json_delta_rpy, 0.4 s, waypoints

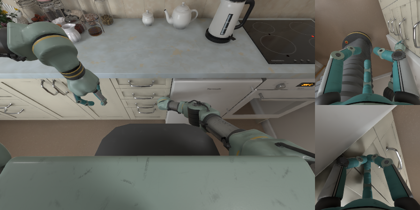R 595 -42 552, 55 1 -84, -42 86 -27, 0, tips 0 -9 143, 7 1 146, -5 2 144. L 349 247 980, 0 0 -100, 100 1 0, 34, tips 0 25 146, 22 -13 146, -21 -13 147. Base. Head 0 60. Camera 92 2 1384, 50 0 -87, 0 -100 0

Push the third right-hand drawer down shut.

{"right": {"position": {"x": -34.6, "y": -0.8, "z": 7.3}, "rotation": {"roll": 0.0, "pitch": 0.6, "yaw": -0.5}, "thumb": {"thumb_x": 0.0, "thumb_y": 2.4, "thumb_z": -1.9}, "index": {"index_x": -9.0, "index_y": -4.2, "index_z": -7.0}, "middle": {"middle_x": 6.1, "middle_y": -4.4, "middle_z": -5.8}}, "left": {"position": {"x": -0.2, "y": 0.0, "z": 0.1}, "thumb": {"thumb_x": 0.0, "thumb_y": 0.1, "thumb_z": 0.0}, "index": {"index_x": 0.5, "index_y": 0.4, "index_z": 0.5}, "middle": {"middle_x": 0.1, "middle_y": 0.0, "middle_z": 0.0}}, "base": {"forward": -0.1, "left": 0.0, "turn_left": 0.0}}
